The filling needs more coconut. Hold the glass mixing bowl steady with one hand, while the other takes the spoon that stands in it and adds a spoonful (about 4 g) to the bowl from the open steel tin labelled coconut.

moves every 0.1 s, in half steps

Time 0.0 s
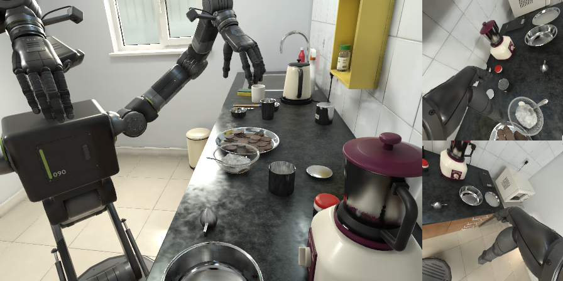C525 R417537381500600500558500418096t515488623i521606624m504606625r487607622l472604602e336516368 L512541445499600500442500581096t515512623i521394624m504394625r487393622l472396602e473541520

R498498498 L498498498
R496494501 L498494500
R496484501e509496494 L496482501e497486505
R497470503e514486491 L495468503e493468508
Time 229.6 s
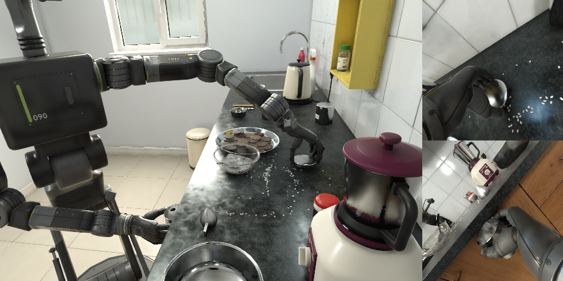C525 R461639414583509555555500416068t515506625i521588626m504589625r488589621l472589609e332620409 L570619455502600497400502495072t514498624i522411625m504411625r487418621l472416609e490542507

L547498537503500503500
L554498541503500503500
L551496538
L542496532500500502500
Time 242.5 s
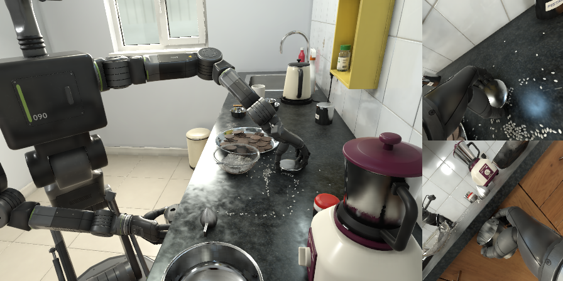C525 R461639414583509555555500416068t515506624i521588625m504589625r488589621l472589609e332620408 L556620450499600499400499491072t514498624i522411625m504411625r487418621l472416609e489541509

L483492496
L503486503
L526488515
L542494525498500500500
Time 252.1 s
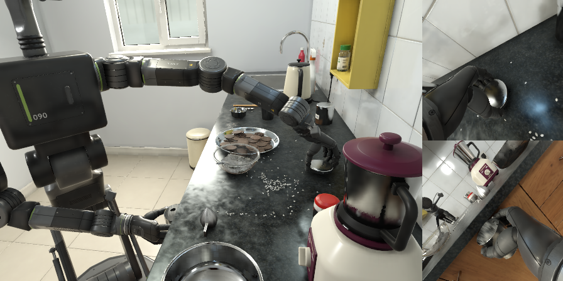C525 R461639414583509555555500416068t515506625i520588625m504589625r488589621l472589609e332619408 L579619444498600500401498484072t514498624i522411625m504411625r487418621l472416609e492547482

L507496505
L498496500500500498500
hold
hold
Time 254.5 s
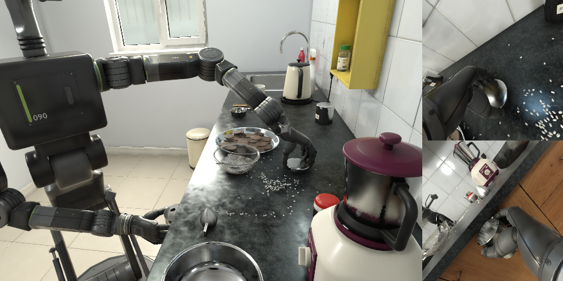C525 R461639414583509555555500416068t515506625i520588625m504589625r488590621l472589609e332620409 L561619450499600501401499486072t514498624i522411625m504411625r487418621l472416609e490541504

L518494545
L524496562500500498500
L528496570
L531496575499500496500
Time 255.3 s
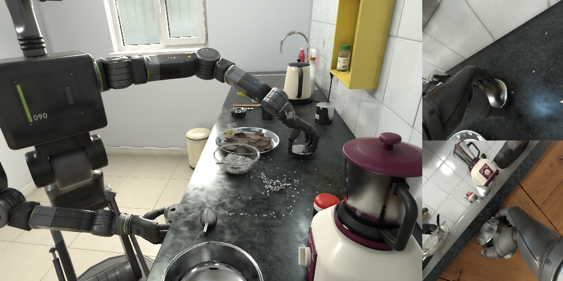C525 R461639414583509555555500416068t515506624i521588625m504589625r488590621l472589609e332620409 L572619475501600500401501487072t514498624i522411625m504411625r487418621l472416609e487542515

L501512504
L495510485
L491502475
Rt502522498i499488500 L484496456
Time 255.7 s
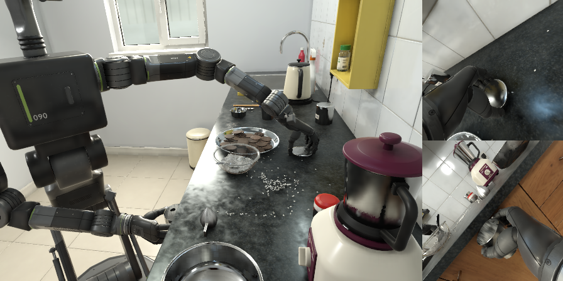C525 R461639414583509555555500416068t515506624i521588625m504589625r488590621l472589609e332620409 L572621474501600500401501487072t514498624i522411625m504411625r487418621l472416609e487542514

L481496441
L481496431e512494463
L481498431
L478496429
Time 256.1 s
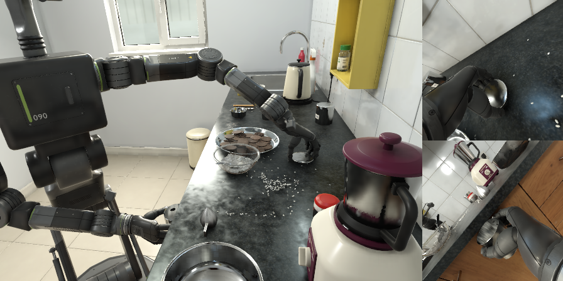C525 R461639414583509555555500416068t516506624i520588625m504589625r488589621l472589609e332620409 L569621461502600500401502487072t514498624i522411625m504411625r487418621l472416609e490541508

L477498433
L479496433
L482496434
L484498446
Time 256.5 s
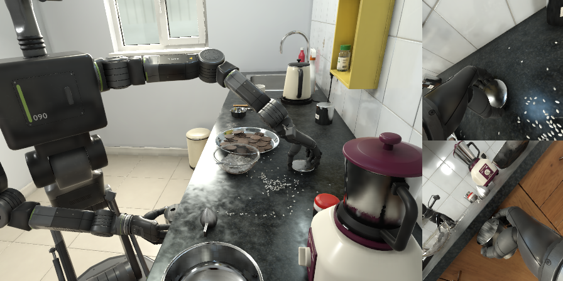C525 R461639414583509555555500416068t516506624i520588625m504589625r488589621l472589609e332620409 L565621447501600500401501486072t514498624i522411625m504411625r487418621l472416609e491541499

L487496460
L492488475
L500482482
L508484472
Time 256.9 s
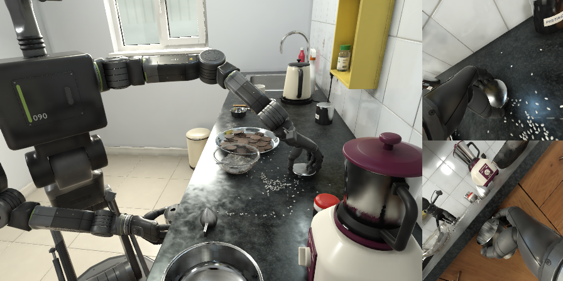C525 R461639413583509555555500416068t516506624i520588625m504589625r488589621l472589609e332620409 L564620441501600500401501486072t514498624i522411625m504411625r487418621l472416609e492541495

L516492453500500502500
Rt500521498 L524496433
L526498425500500502500
L523496429500500502500
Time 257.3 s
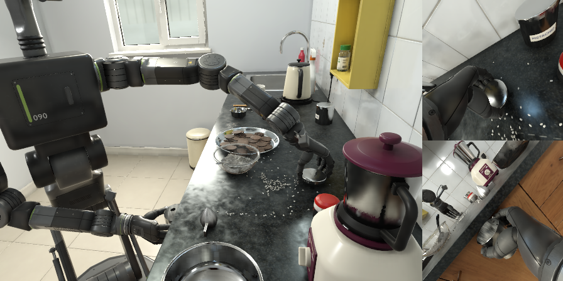C525 R461639414583509555555500416068t516506624i520588625m504589625r488589621l472589609e332620409 L569619428500600500401500486072t514498624i522411625m504411625r487418621l472416609e492544479

L519496445500500502500
L512496469
L502496489
hold
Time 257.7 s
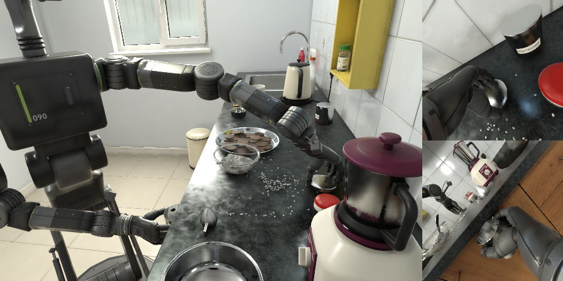C525 R461639413583509555555500416068t516506624i520588625m504589625r488589621l472589609e332620409 L572619420498600501401498486072t514498624i522411625m504411625r487418621l472416609e490548467

hold
hold
Rt499522499
hold
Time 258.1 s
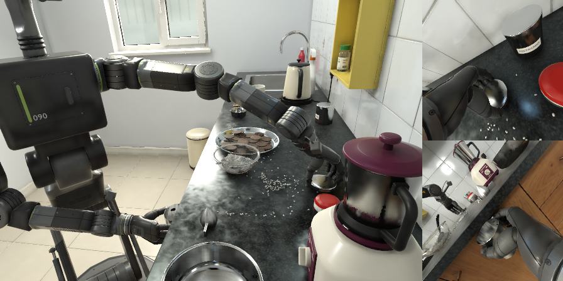C525 R461639414583509555555500416068t516506624i520588625m504589625r488589621l472589609e332620409 L572619421499600500401499486072t514498624i522411625m504411625r487418621l472416609e490547467

L496498501
L494504501
L490510502500496500500
L477506505500494500500
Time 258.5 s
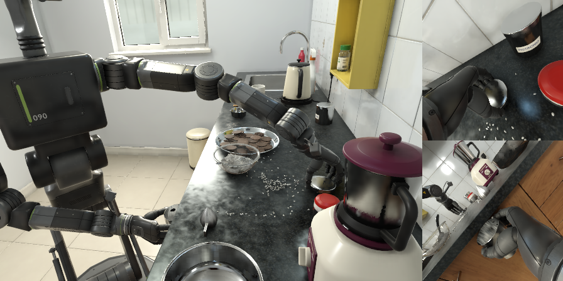C525 R461639413583509555555500416068t514505624i520588625m504589625r488589621l472589609e332620409 L571620421499600500401499485072t514498624i522411625m504411625r487418621l472416609e490548467

L460500505500492500500
L441496509500490500500
L424496510500488500500
L419496514500488500500e508472545
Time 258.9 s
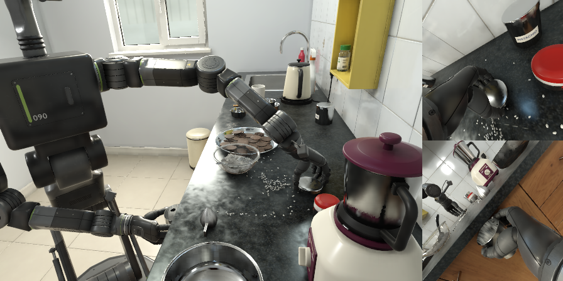C525 R461639413583509555555500416068t514505624i520588625m504589625r488589621l472589609e332620409 L562621422499600500402499480072t514498624i522411625m504411625r487418621l472416609e492543477

L417496512500488500500
L416496510502488502500
Rt502522498i501489500 L424498510502488502500
L442498509500488502500
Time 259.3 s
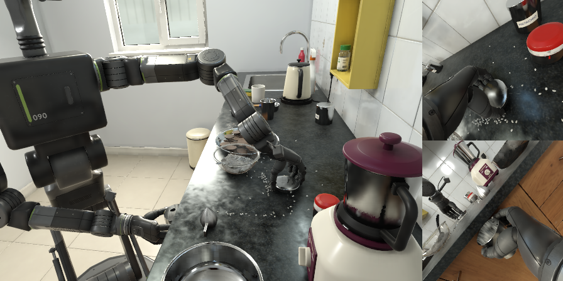C525 R461639413583509555555500416068t514505624i521588625m504589625r488589621l472589609e332620408 L544620424499600501405499470072t514498624i522411625m504411625r487418621l472416609e492539484

L459496507500488502500
L477490509500486502500
L485486518500484500500
L485488542500482498500
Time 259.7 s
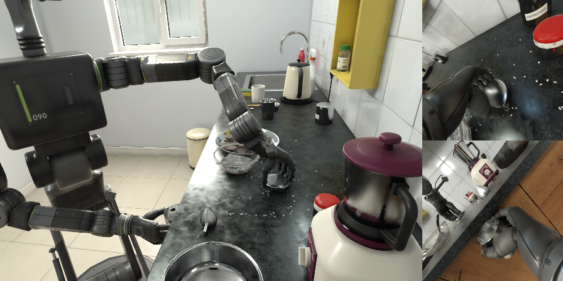C525 R461639413583509555555500416068t515506624i521588625m504589625r488589621l472589609e332620409 L538619427499600500408499460072t514498624i522411625m504411625r487418621l472416609e492539486

L477494564497482497500
L474496575495482495500
L476498567495486495500
L485506534499496496500
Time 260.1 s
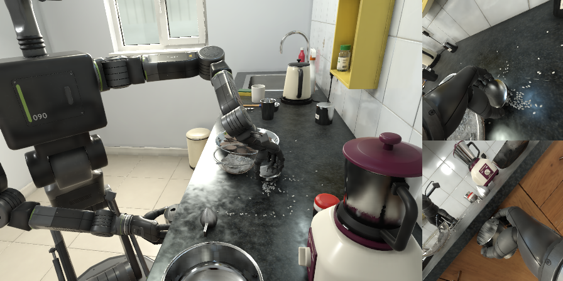C525 R461639414583509555555500416068t515506624i521588625m504589625r488589621l472589609e332620409 L534619440502600497414501450072t514498624i522411625m504411625r487418621l472416609e491539499

L497510503502504500500
L502506483500512502500
L507500474500516500500
L511498459500516498500
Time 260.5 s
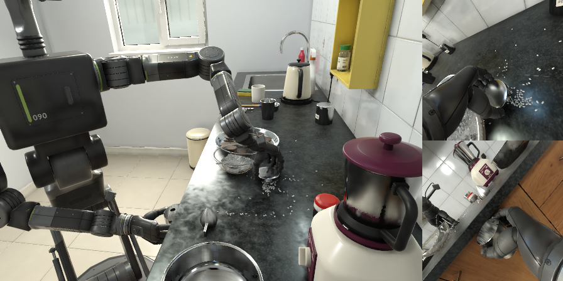C525 R461639413583509555555500416068t515506624i521588625m504589625r488589621l472589609e332620409 L534620440502600497411501454072t514498624i522411625m504411625r487418621l472416609e492539498

L515498448500516500500
L516498441500514500500e505496448
L518498441500512500500
L518498441500512498500
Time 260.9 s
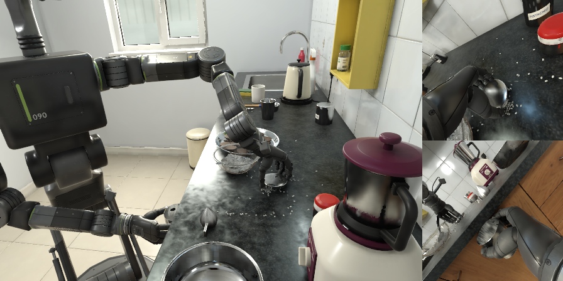C525 R461638414583509555555500416068t515506624i521588625m504589625r488589621l472589609e332619408 L538620427502600497406501465072t514498624i522411625m504411625r487418621l472416609e492539489

L515498448500512498500
L511498459500512498500
L505496474500510498500
L498490492500510500500
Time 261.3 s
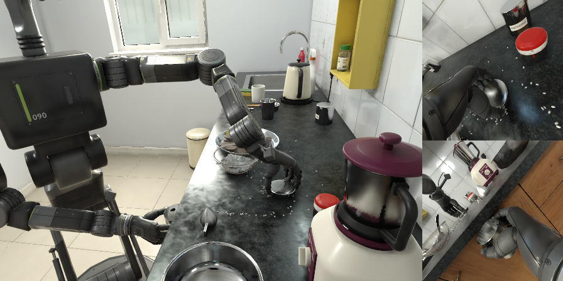C525 R461639413583509555555500416068t515506624i521588625m504589625r488589621l472589609e332619408 L541620418502600497404502473072t514498624i522411625m504411625r487418621l472416609e492539482

L490486508500508500500
L479488527502506500500
L468492540502504500500
L461496554502502500500
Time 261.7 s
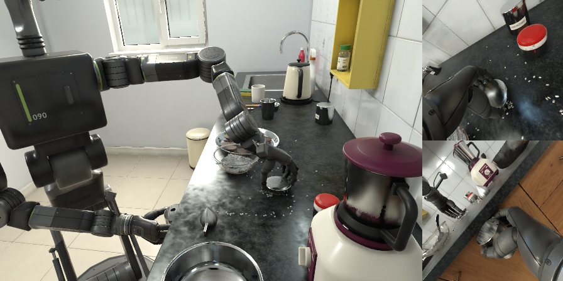C525 R461639414583509555555500416068t515506624i521588625m504589625r488589621l472589609e332619408 L538619423502600498403502478072t514498624i522411625m504411625r487418621l472416609e492538488

L455498557
L458496552502500502500
L466496540
L482498520502500502500
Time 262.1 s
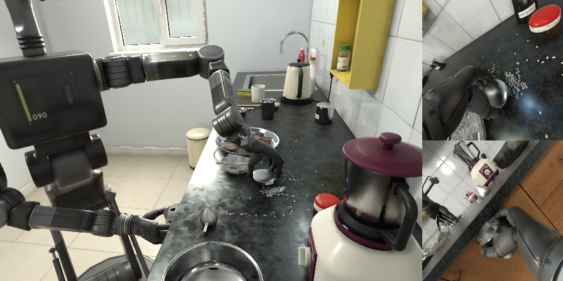C525 R461639414583509555555500416068t515506624i521588625m504589625r488589621l472589609e332619408 L530618434502600499402502478072t514498624i522411625m504411625r487418621l472416609e491538500

hold
hold
Ri499488500
hold
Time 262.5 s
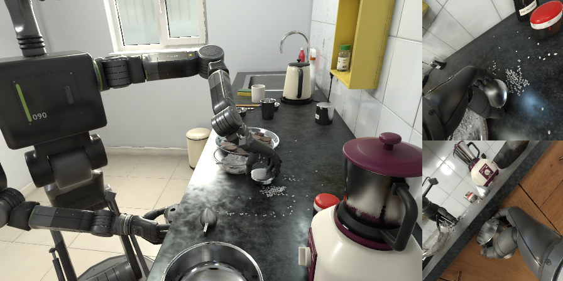C525 R461639413583509555555500416068t515506624i521588625m504589625r488589621l472589609e332619408 L529619434501600500402501478072t514498624i522411625m504411625r487418621l472416609e491538500

hold
hold
L498498502
hold
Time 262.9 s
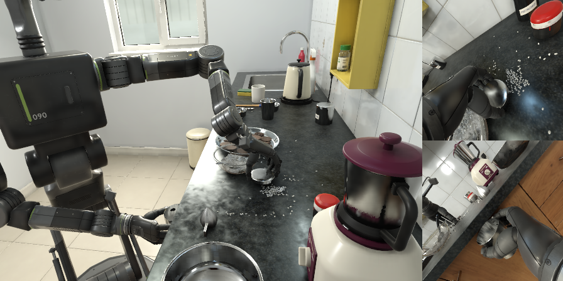C525 R461639414583509555555500416068t515506624i520588625m504589625r488589621l472589609e332619408 L529619435501600500402501478072t514498624i522411625m504411625r487418621l472416609e491538500

hold
hold
hold
hold
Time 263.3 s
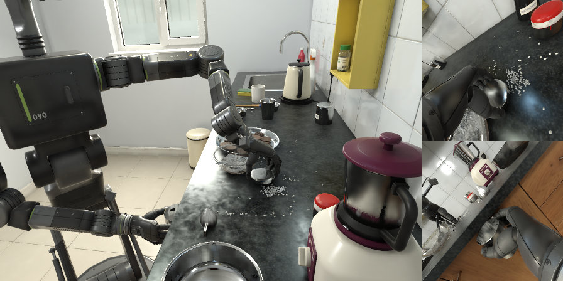C525 R461639414583509555555500416068t515506624i520588625m504589625r488589621l472589609e332619408 L529619435501600500402501478072t514498624i522411625m504411625r487418621l472416609e491538501

hold
hold
L498496498
Rt500522498 L490496500498496498500
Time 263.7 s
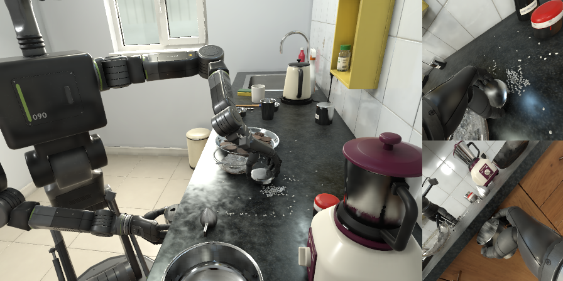C525 R461639414583509555555500416068t515506624i520588625m504589625r488589621l472589609e332619408 L529619435501600500402501478072t514498624i522411625m504411625r487418621l472416609e491538501

L482498502495494497500
L485504499495494497500
L497510495498496498500
L503508487500496500500
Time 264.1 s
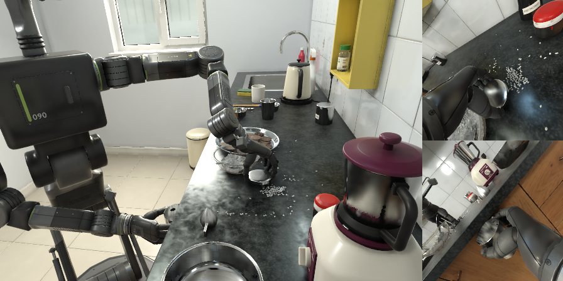C525 R461639414583509555555500416068t515506624i520588625m504589625r488589621l472589609e332619408 L527620435503600497403502474072t514498624i522411625m504411625r487418621l472416609e491539500

L506502482
L510498471500496500500
L514498462500492500500e506494452
L517498457500490500500
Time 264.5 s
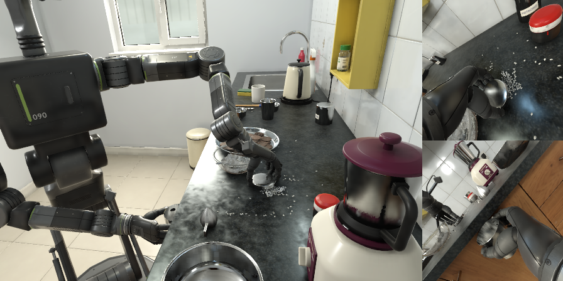C525 R461639414583509555555500416068t515506624i520588625m504589625r488589621l472589609e332619408 L530621429503600498405502470072t514498624i522411625m504411625r487418621l472416609e492539493

L519496457500488500500
L515498466500488500500
L511496477500488500500
L505490493500488500500
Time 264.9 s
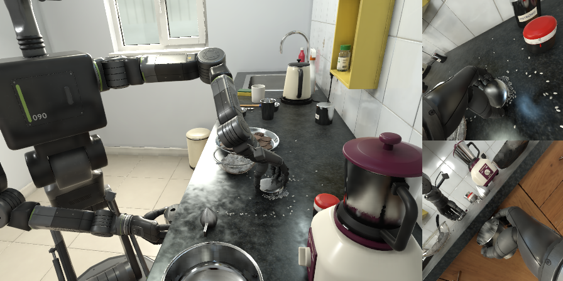C525 R461639413583509555555500416068t515506624i520588625m504589625r488589621l472589609e332620409 L533620422503600498407502462072t514498624i522411625m504411625r487418621l472416609e492539484

L502486508500488500500
L501488522500488498500
L503492534500486500500
L506496546500482500500
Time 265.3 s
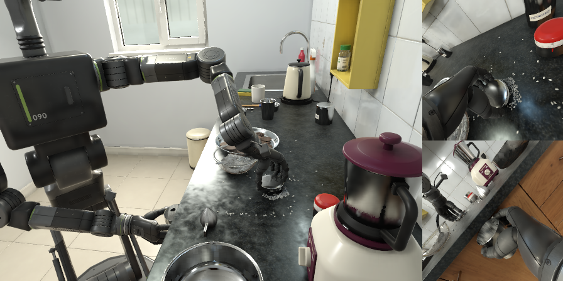C525 R461639414583509555555500416068t515506624i520588625m504589625r488589621l472589609e332620409 L534619425503600498411502455072t514498624i522411625m504411625r487418621l472416609e492538485

L508496554500480500500
L506498556500478500500
L506496556500476500500
L506496556500474502500
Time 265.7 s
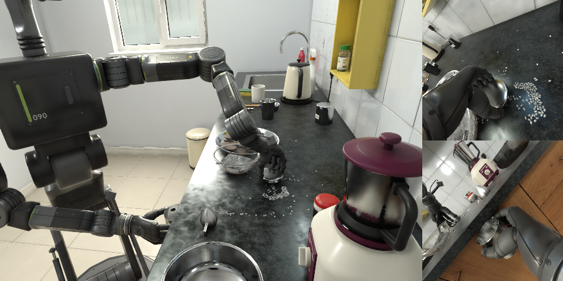C525 R461639414583509555555500416068t515506624i520588625m504589625r488589621l472589609e332620409 L536619437503600498420501440072t514498624i522411625m504411625r487418621l472416609e492539492

L506496556500474502500
L508498556500472500500
L506498554498472500500
L505498550500474500500
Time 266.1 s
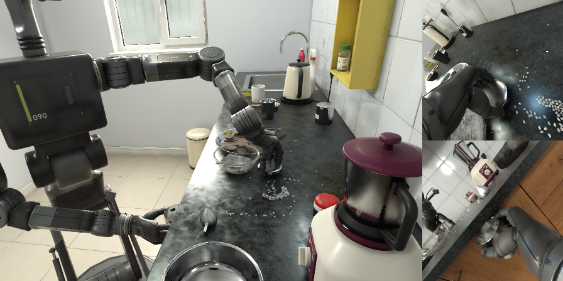C525 R461639414583509555555500416068t515506624i520588625m504589625r488589621l472589609e332620408 L538619449502600498433500426072t514498624i522411625m504411625r487418621l472416609e492539498

L505498540500478502500
L503496522
L499496506500496500500
hold
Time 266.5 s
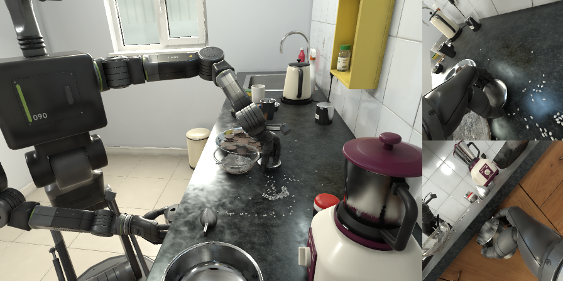C525 R461639414583509555555500416068t515506624i520588625m504589625r488589621l472589609e332620408 L539619455502600498441500419072t514498624i522411625m504411625r487418621l472416609e491539500

hold
hold
hold
hold
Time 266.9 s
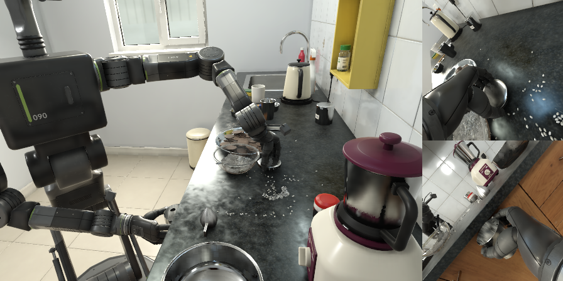C525 R461639414583509555555500416068t515506624i520588625m504589625r488589621l472589609e332620408 L539619454502600498441500419072t514498624i522411625m504411625r487418621l472416609e491539500

L498504498500502500500
L499510496500504500500
L502508489502512500500
L504502483502522498500
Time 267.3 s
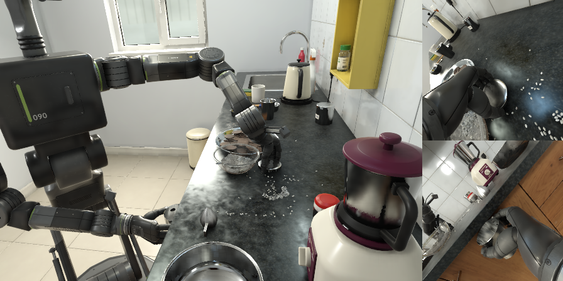C525 R461639414583509555555500416068t515506624i520588625m504589625r488589621l472589609e332620408 L539621454502600499438500421072t514498624i522411625m504411625r487418621l472416609e491540499

L507498468500530498500
Rt499522498m501493499 L511496459500532500500
L514496450500530500500
L514498450500528498500e504496472
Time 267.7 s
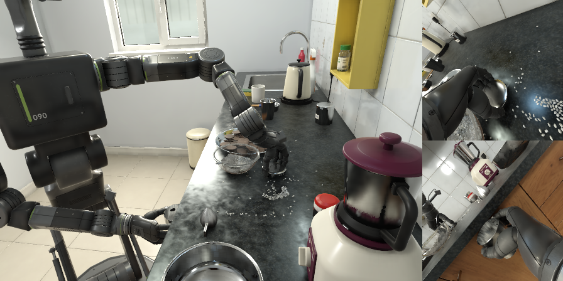C525 R461639414583509555555500416068t514506624i520588625m504589625r488589621l472589609e332620409 L542621446502600498422500437072t514498624i522411625m504411625r487418621l472416609e492540496

L514498450500526498500e503494469
L514496454500524498500
L512496463500522498500
L509498474500520498500
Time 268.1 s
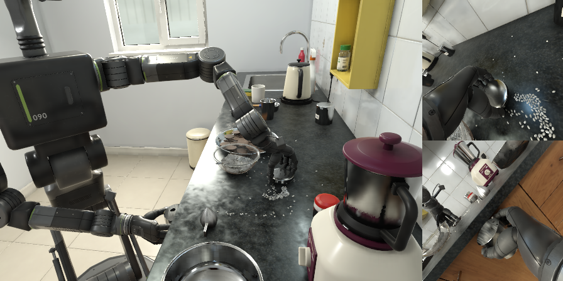C525 R461639414583509555555500416068t514506624i520588625m504589625r488589621l472589609e332620409 L545621436503600498412501452072t514498624i522411625m504411625r487418621l472416609e492539491

Rt501522499 L505490487500518500500
L510484500500516500500
L527486512500514498500
L547494520502512500500
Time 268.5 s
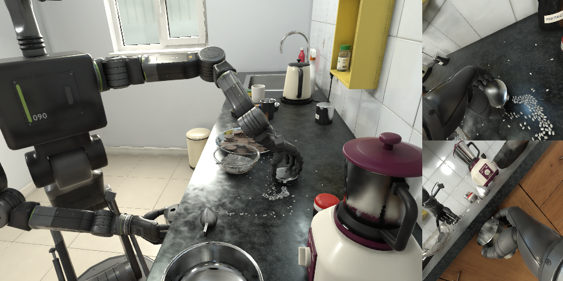C525 R461639414583509555555500416068t514505624i520588625m504589625r488589621l472589609e332620409 L549619435503600498407502463072t514498624i522411625m504411625r487418621l472416609e492539493

L566498529502512500500
L577496532502512500500
L579496534502512500500
L579496534502512500500
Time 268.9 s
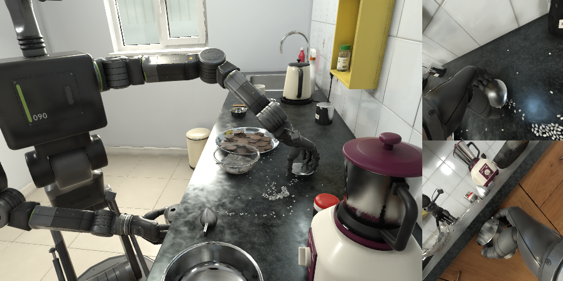C525 R461639414583509555555500416068t514505624i520588625m504589625r488589621l472589609e332620409 L564619442502600499404501471072t514498624i522411625m504411625r487418621l472416609e492541492

Rt502523498i500489500m500494499 L580496536500512500500
L579496534500512498500
L570496530502512498500
L556498522502512500500
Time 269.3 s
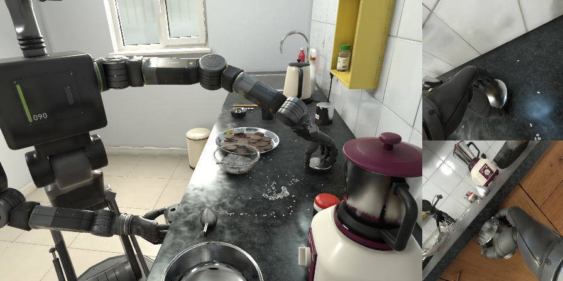C525 R461639414583509555555500416068t515506624i520588625m504589625r488589621l472589609e332620409 L581619449501600500402501480072t514498624i522411625m504411625r487418621l472416609e492545485

L529504512502510500500
L502512500500510498500
L486508493500510498500
L477502489500510498500
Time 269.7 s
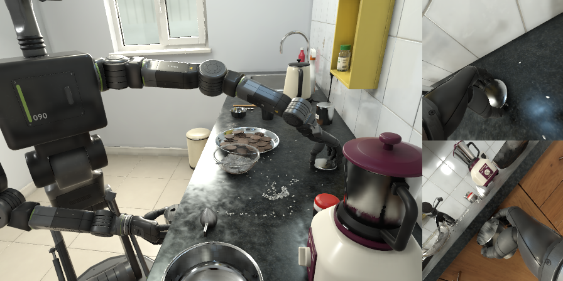C525 R461639413583509555555500416068t515506624i520588625m504589625r488589621l472589609e332620409 L584621450501600500401501487072t514498624i522411625m504411625r487418621l472416609e492548483

L462498478
L448498466500504500500
L438496462
L441498464
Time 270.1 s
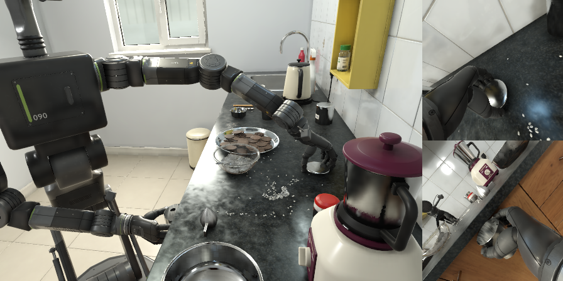C525 R461639414583509555555500416068t515506624i520588625m504589625r488589621l472589609e332620408 L575621444502600500400502491072t514498624i522411625m504411625r487418621l472416609e492544489

L452498470
L465496479
L475488489e499484506
L481482498e500486510
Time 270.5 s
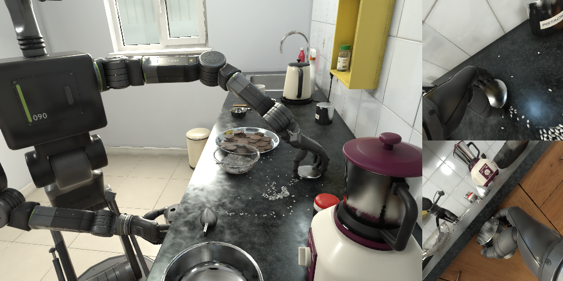C525 R461639413583509555555500416068t515506624i520588625m504589625r488589621l472589609e332620408 L568621439502600500400502491072t514498624i522411625m504411625r487418621l472416609e492542492

L478484503498500502500
L474492504497500505500
L480496502497500505500
hold
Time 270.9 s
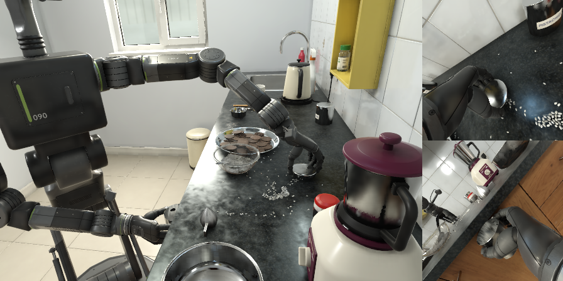C525 R461639414583509555555500416068t515506624i520588625m504589625r488589621l472589609e332620408 L563619439500600499400500491072t514498624i522411625m504411625r487418621l472416609e492540495

hold
hold
hold
hold
hold
